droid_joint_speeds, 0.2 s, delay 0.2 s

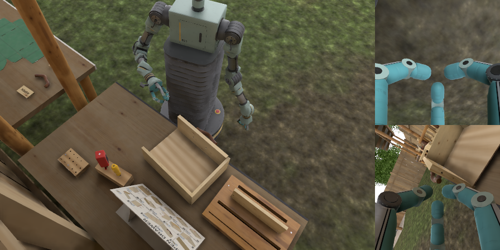R joints -5 29 -21 131 69 -37 160, 402 -49 911, 59 80 -9, -6 -7 -100, 16, tips 0 -16 147, 14 8 147, -13 8 147. L joints -7 4 63 40 10 -43 -81, 32 450 354, -10 12 -99, -85 50 15, 20, tips 0 18 132, 15 -9 132, -15 -9 132. Torso joints 354. Base. Camera 1221 381 2141, -49 -17 -86, -36 93 2

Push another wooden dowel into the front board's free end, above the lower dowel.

[0.01, 0.00, 0.00, -0.01, 0.01, 0.00, 0.00, 0.89, 0.000, 0.000, 0.000, 0.000, 0.000, 0.000, 0.000, 0.000, 0.000, 0.00, 0.00, 0.00, 0.00, -0.01, 0.00, 0.01, 0.86, 0.000, 0.000, 0.000, 0.000, 0.000, 0.000, 0.000, 0.000, 0.000, 0.000, -0.009, 0.209, -0.60]
